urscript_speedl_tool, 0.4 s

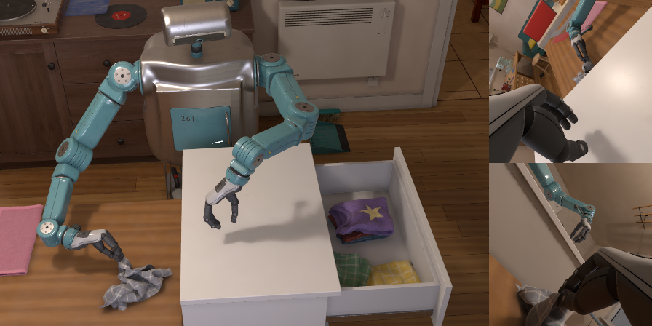R -408 1519 1366, 71 63 -31, 64 -76 -9, 0, tips 15 38 125, 21 50 126, 4 48 126. L -78 1327 1319, 18 97 -17, 97 -14 22, 30, tips 15 -24 125, 21 -70 125, 4 -69 125. Base. Camera 1600, -1 65 76, 100 2 0

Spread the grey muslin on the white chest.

speedl(in_tool([-0.019, 0.057, -0.035, 0.11, -0.11, 0.09]), a=5) # right
rq_move(255) # right
set_thumb([0.000, 0.000, 0.000]) # right
set_index([0.000, 0.000, 0.000]) # right
set_middle([0.000, 0.000, 0.000]) # right
speedl(in_tool([0.000, 0.000, 0.000, 0.00, 0.00, 0.00]), a=5) # left
rq_move(173) # left
set_thumb([0.000, 0.000, 0.000]) # left
set_index([0.000, 0.000, 0.000]) # left
set_middle([0.000, 0.000, 0.000]) # left
set_base([0.000, 0.000, 0.000])
